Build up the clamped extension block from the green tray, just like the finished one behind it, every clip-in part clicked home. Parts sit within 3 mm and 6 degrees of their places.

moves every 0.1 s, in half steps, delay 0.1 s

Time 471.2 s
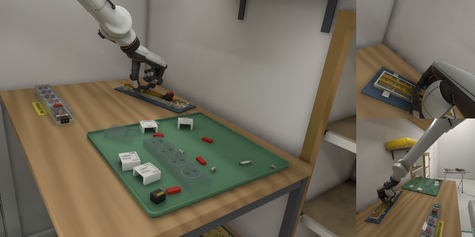C522 R475584517502600507574494567000t524557654i526577657m509564589r486561579l468559572e396464423

R499502502
hold
hold
hold
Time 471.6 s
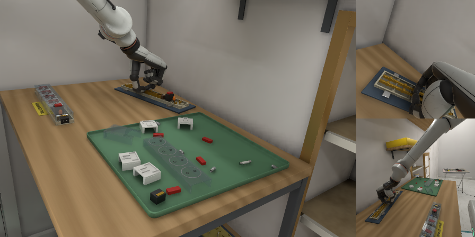C522 R475584517502600507574494567000t524557654i526576657m509564589r486561579l468559572e396465424

hold
R499498497
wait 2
R498498496
hold
R499498497
hold
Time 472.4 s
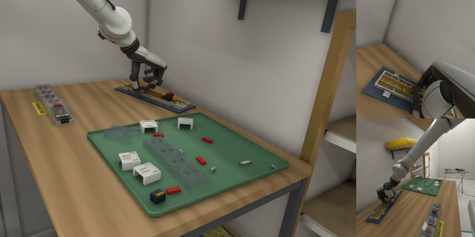C522 R475584517502600507574494567000t524557654i526577657m509564589r486561579l468559572e396465424

Rt501505498i501494497
Rt500502499i500498499
Rt500499500i500501500
hold
Rt500498500i500503500
Rt500497500i499503500
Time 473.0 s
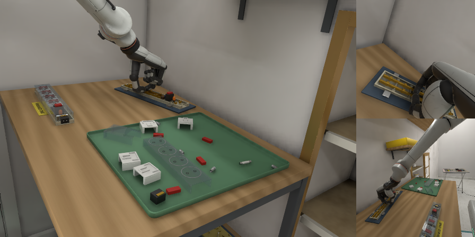C522 R475584517502600507574494567000t524556654i526577656m509564589r486561579l468559572e396465424

Ri499503500
Ri499503500
hold
hold
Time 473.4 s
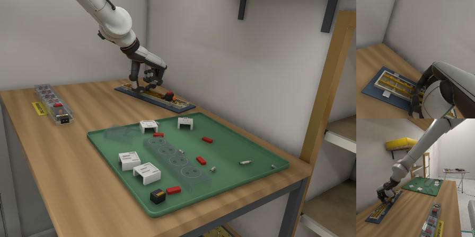C522 R475584517502600507574494567000t524553654i526580656m509564589r486561579l468559572e396465424

Ri499502501
R499494497
R499488497
R501482498i499501501
